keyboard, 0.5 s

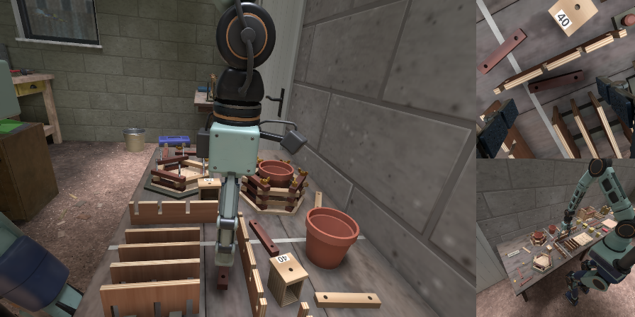R 3 255 312, 0 100 0, -2 0 -100, 112. Base. Camera 334, 3 38 92, 100 -8 0

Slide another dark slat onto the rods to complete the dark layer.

> f23 s1
